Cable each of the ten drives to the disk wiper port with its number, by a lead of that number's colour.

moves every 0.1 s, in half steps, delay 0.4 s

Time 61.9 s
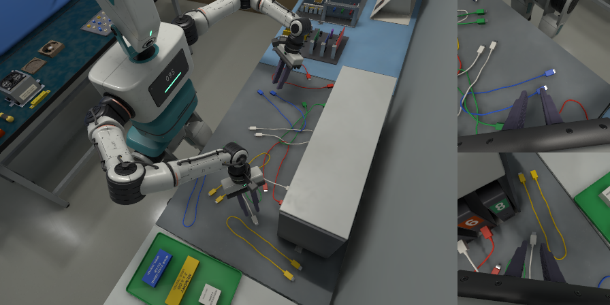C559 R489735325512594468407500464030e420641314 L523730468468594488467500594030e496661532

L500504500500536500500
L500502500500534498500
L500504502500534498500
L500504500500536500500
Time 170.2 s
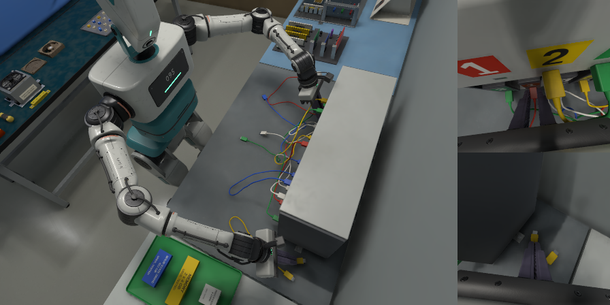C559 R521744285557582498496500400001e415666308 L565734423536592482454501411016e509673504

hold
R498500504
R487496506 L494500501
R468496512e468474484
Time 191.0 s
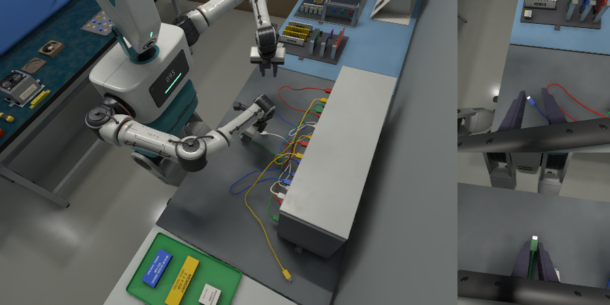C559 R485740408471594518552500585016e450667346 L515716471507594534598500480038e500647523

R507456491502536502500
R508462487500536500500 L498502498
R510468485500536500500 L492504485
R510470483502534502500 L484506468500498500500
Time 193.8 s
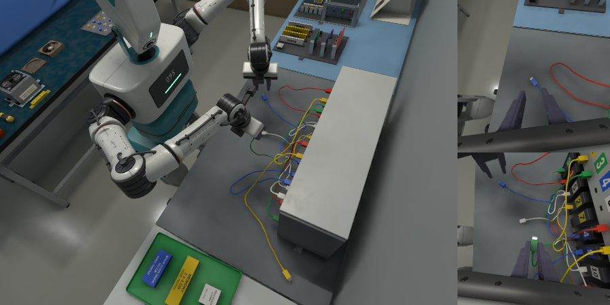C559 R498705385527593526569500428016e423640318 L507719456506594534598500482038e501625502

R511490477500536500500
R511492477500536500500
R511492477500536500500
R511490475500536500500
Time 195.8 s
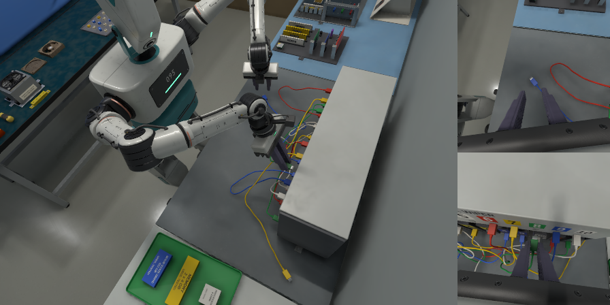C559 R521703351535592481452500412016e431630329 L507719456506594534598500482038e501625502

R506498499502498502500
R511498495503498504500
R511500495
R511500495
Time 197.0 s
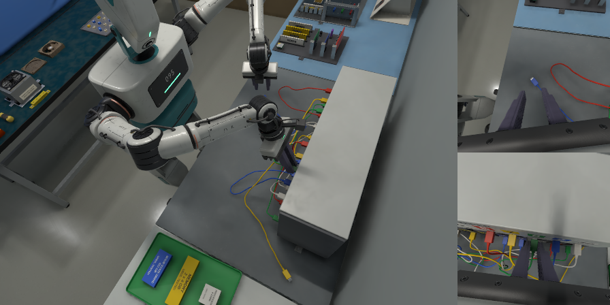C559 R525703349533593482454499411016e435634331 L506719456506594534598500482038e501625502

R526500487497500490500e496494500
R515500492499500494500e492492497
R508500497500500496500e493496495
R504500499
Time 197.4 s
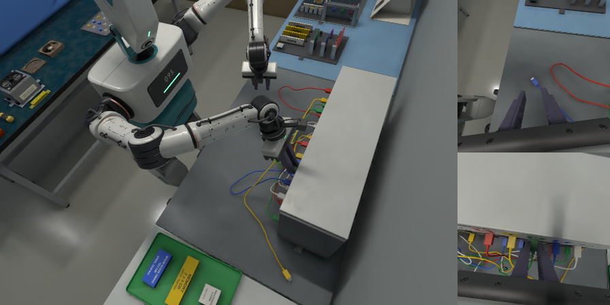C559 R526703349533592481453499411016e435634332 L506719456507594534598500482038e501625502

R504500500
R504500500500500498500
hold
hold
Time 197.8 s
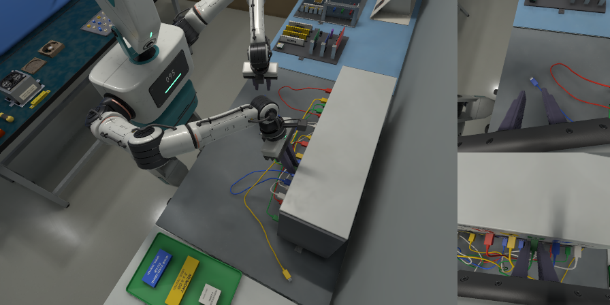C559 R526703349534592482453499411016e434633331 L507719456506594534598500482038e501625502

R504500500500500498514 L501518504500504500504
L503536510500510500500e511526507
L504552517500514500500e520550519
L504560519500514500500e522562521
L502554514e518558520
R496498500 L503538510e510544513
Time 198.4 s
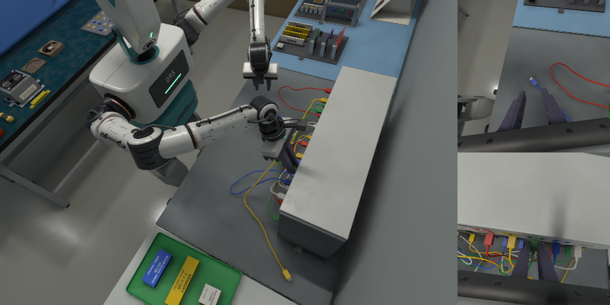C559 R526703349534592482453500412016e434633331 L507722456507594534598500480038e502628502

R487482504 L503518506e505526511
R472464513500500500507
R446462516 L500500500
R422472511498500498500
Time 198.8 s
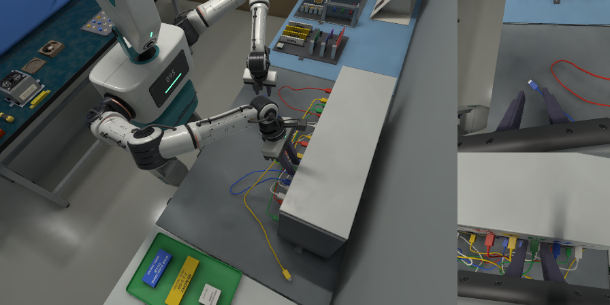C559 R526703349534592482453500412030e434633331 L508732460509594533596500473042e505638506

R415482484499500496500e429472455
R419492456499500496500e418484448
R423500438497502496500e414498445
R426502430497502494500e412508447
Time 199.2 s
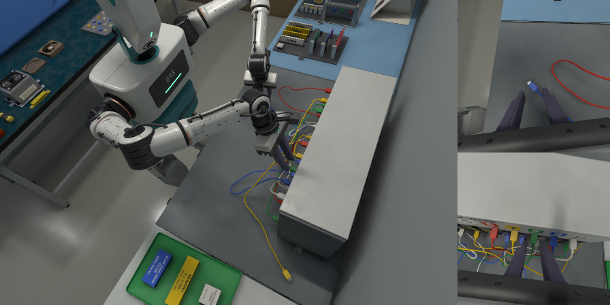C559 R517697351535592482453500412035e426627326 L508735460509594533596500473042e506641507

R428502429495502491500
R428502429495502491500
R430502431495504493500
R430502431495504493500
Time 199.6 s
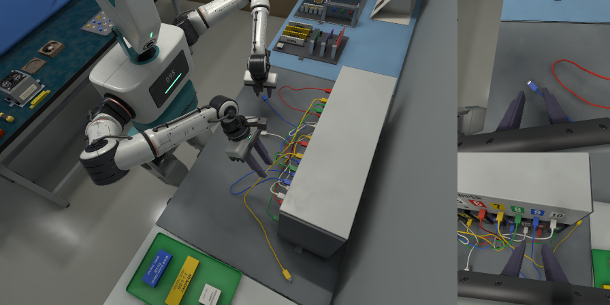C559 R499695341540589479453500412037e406625314 L508735460509594533596500473042e506641507

R430502431495502493500e398540477
R430502429495502493500
R430502431497502496500
R432502433498502498500
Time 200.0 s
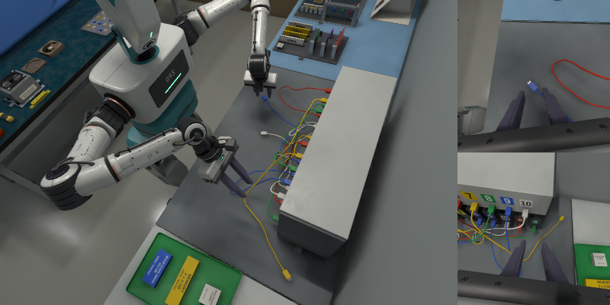C559 R483695325545586475451501413037e384633305 L508735460509594533596500473042e506641507

R446502447498502500500
R464500463
R482500482498500500500 L500500500
R495500493
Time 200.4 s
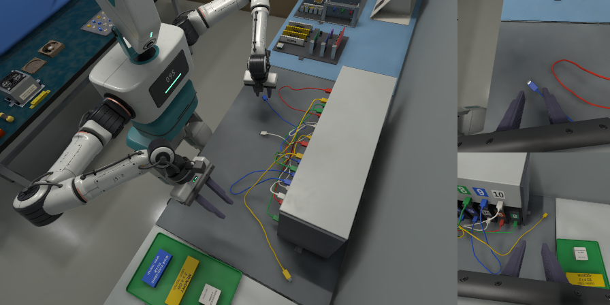C559 R470696312549583473451501413037e366642303 L508735460509594533596500473042e506641507

hold
hold
L503524510500502500500e503526512
L506544521e505556529
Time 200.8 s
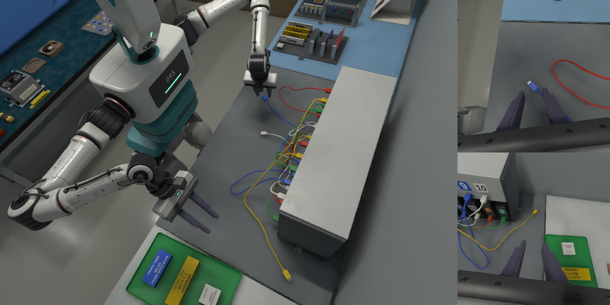C559 R461696303550582472451500413037e355652304 L508735460509594533596500473042e506641507

L504544521500502500500e503552525
L503532512e501530510
L501522504500502500500
L502514502
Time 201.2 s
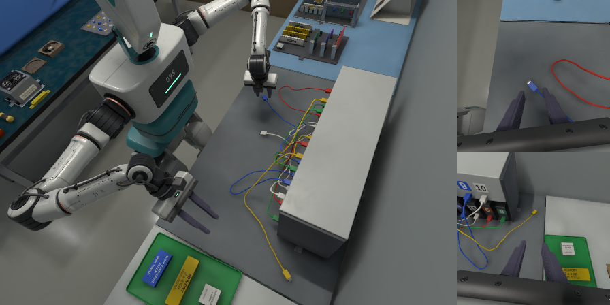C559 R461696303550582472450500413037e355652304 L508737461510594533596500472042e506643508

L508506499
R500500500 L515502496
L511502495
L506502497
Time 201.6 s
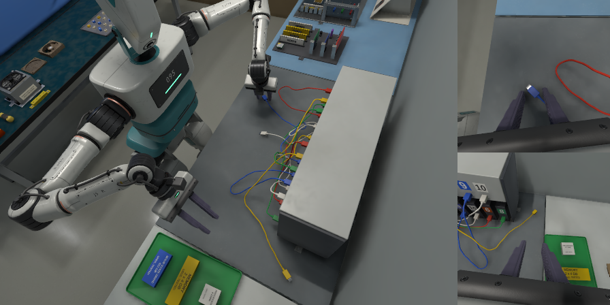C559 R461696303550582472450500413037e355652304 L509745464510594533596500471042e506652511

hold
hold
L500500500500500500460
L500500500500500500460
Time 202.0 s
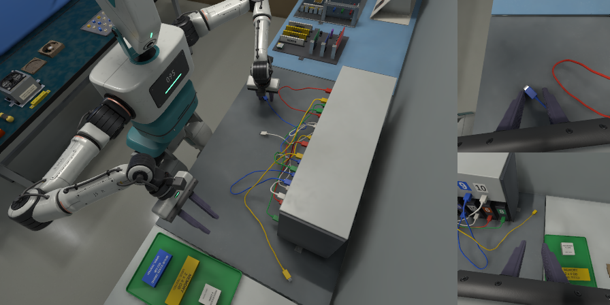C559 R461696303550582471450500413037e355652304 L511745464510594533596500471042e507652511

L500500500500500500460
L500500500500500500472
hold
hold
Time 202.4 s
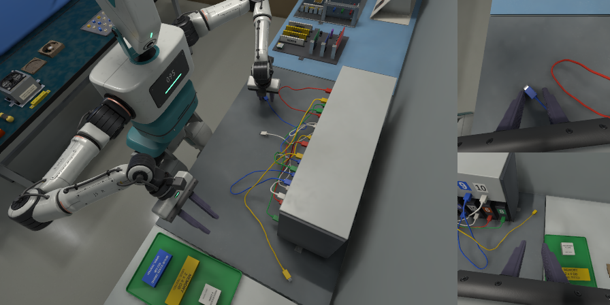C559 R461696303550582471450500413037e355652304 L512745464510594533596500471039e507652510

hold
hold
R522498489 L498476498500504500500
R545498475e539466495 L497448494500510500500
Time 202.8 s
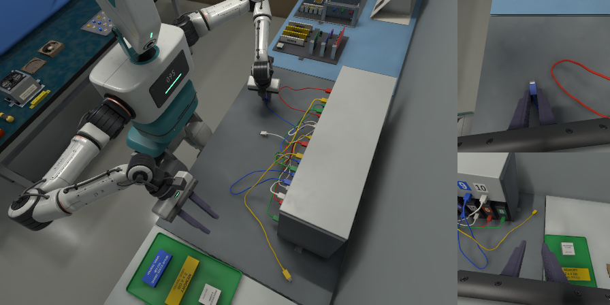C559 R461696303550582471450500413037e355652304 L511745463510594533596500471016e507652510

R567498466e557452495 L497422488500518500500
R580496457 L498408484502524500500
R586496454 L501414478502530498500
R588494452 L506428468502534498500
R590494453e584472506 L511446463504536500500e499466476
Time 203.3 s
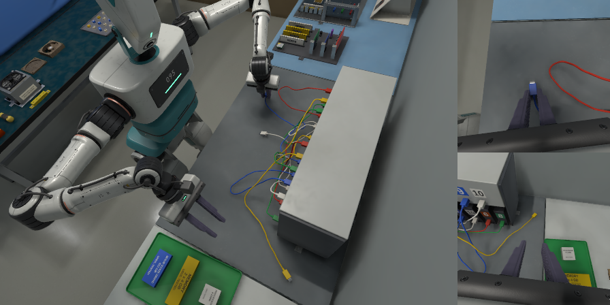C559 R468696299550582472450500413037e359648303 L511738462512594532594500466016e506649511

R590496455e585476510 L515460460502536500500
R588508454 L517470458500534498500
R582522458 L519476458500534498500
R565552466 L517480460502536498500
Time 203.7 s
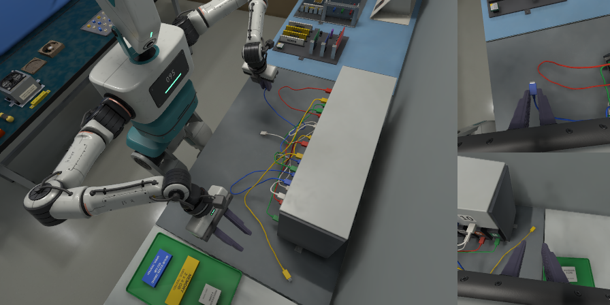C559 R489695288549582472450500413037e381638303 L512719456521593529581500441016e504639509

R543576475 L515480462500536498500
R522592487e530534500 L517480464500534498500
R509598495e520532498 L516480466500534498500
R502600496e516534498 L514482465500536498500
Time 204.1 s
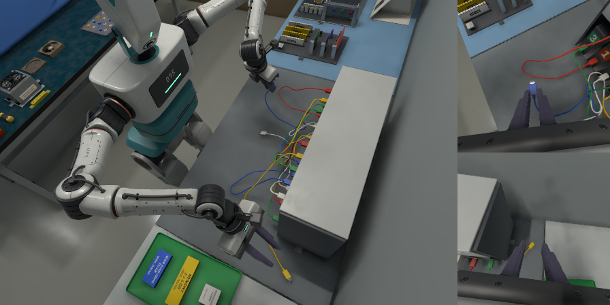C559 R506698280550582472450500413037e395638305 L516713447528593524565500424016e505636505

R502596498 L515482463500536498500
R502576498 L517482464500534498500
R500552500 L517484464500534498500
R500526500 L515484462500536498500
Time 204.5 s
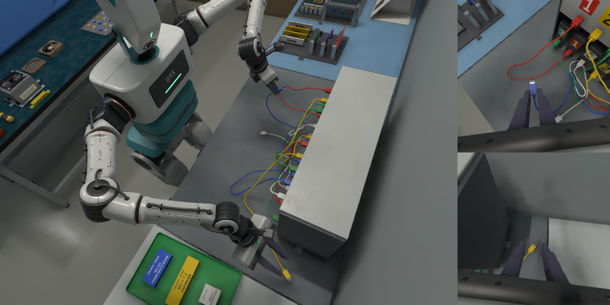C559 R510719277550582472450500413037e404645306 L519709439535592516542500409016e505635503

L517484460500536498500e499492494
R500500500 L517484458500536498500
L520484454498536498500
L522484448498534500500
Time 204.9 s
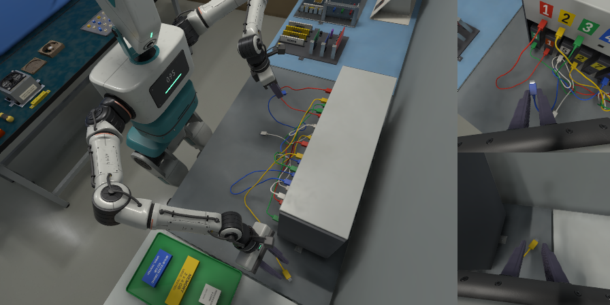C559 R510734277550582472450500413037e407652305 L523705430539592505512500401016e505634501

L525482443500534500500
L529482431500536498500
L536486424498534498500
L547508427498528498500e509510457
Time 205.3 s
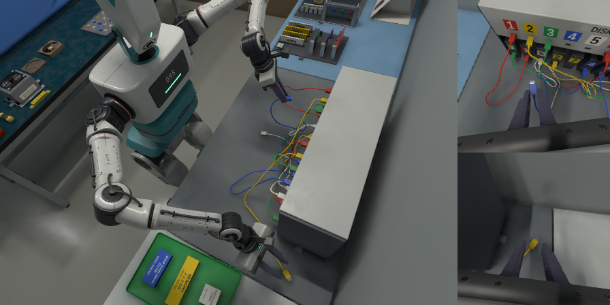C559 R510734277550582472450500413037e407652305 L527702421540591495488500401016e505633500

L556528436498524498500e509516459
L554528456498514498500e508520467
L541520475
L524510489
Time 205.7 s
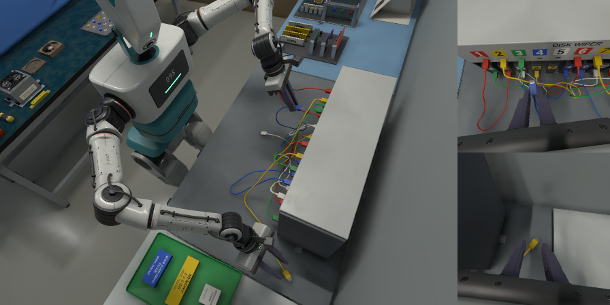C559 R510734277550582471450500413037e407652305 L535699404537591484461500408016e507635490

hold
hold
hold
R509522495 L504500499502502502500
